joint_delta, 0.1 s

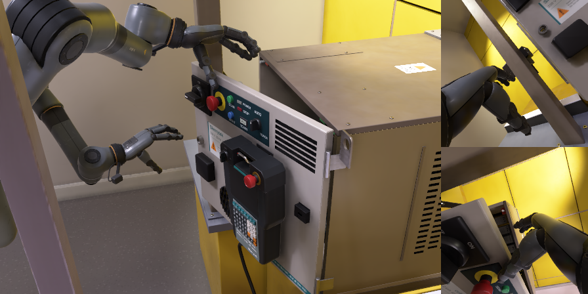R joints 138 31 -108 100 65 -67 74, 607 110 1122, 54 -38 -75, 82 44 36, 96, tips 17 -14 122, 29 106 123, 6 107 125, -18 107 121. L joints -6 82 -52 131 -57 -80 124, 448 310 817, 74 27 -61, -57 -21 -79, 96, tips 17 13 122, 29 -106 123, 6 -107 125, -18 -107 121. Torso joints 530. Camera 395 -837 1456, 16 86 -48, 98 -21 -5

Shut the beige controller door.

R471474484428461563485500t501502500i500500500m500500500r500500500 L500501501501501500501500t500500500i500500500m500500500r500500500
